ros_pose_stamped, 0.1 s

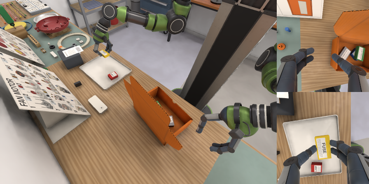R 453 -493 894, 0 -13 -99, -100 -3 0, 31, tips 0 -23 145, 12 24 147, -12 25 146. L 490 204 956, 41 -16 -90, -10 -99 13, 46, tips 0 32 145, 12 -31 147, -12 -32 147. Base. Camera 751 143 1391, -41 -43 -80, -74 68 1
right_pose: {position: {x: 0.4528, y: -0.4929, z: 0.8942}, orientation: {x: 0.716, y: -0.695, z: 0.046, w: 0.046}}
right_gripper: {position: 0.0305}
right_thumb: {thumb_x: 0.0000, thumb_y: -0.0228, thumb_z: 0.1448}
right_index: {index_x: 0.0115, index_y: 0.0245, index_z: 0.1468}
right_middle: {middle_x: -0.0115, middle_y: 0.0253, middle_z: 0.1463}
left_pose: {position: {x: 0.4898, y: 0.2044, z: 0.9561}, orientation: {x: 0.974, y: -0.034, z: 0.212, w: 0.076}}
left_gripper: {position: 0.0461}
left_thumb: {thumb_x: 0.0000, thumb_y: 0.0318, thumb_z: 0.1452}
left_index: {index_x: 0.0115, index_y: -0.0309, index_z: 0.1470}
left_middle: {middle_x: -0.0115, middle_y: -0.0317, middle_z: 0.1468}
base: {forward: 0.0000, left: 0.0000, turn_left: 0.000}

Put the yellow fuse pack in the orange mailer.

right_pose: {position: {x: 0.4518, y: -0.4814, z: 0.8952}, orientation: {x: 0.724, y: -0.687, z: 0.045, w: 0.045}}
right_gripper: {position: 0.0161}
right_thumb: {thumb_x: 0.0000, thumb_y: -0.0077, thumb_z: 0.1398}
right_index: {index_x: 0.0115, index_y: 0.0095, index_z: 0.1427}
right_middle: {middle_x: -0.0115, middle_y: 0.0134, middle_z: 0.1429}
left_pose: {position: {x: 0.4898, y: 0.2041, z: 0.9561}, orientation: {x: 0.974, y: -0.034, z: 0.212, w: 0.076}}
left_gripper: {position: 0.0464}
left_thumb: {thumb_x: 0.0000, thumb_y: 0.0324, thumb_z: 0.1449}
left_index: {index_x: 0.0115, index_y: -0.0314, index_z: 0.1469}
left_middle: {middle_x: -0.0115, middle_y: -0.0318, middle_z: 0.1471}
base: {forward: 0.0000, left: -0.0001, turn_left: 0.000}
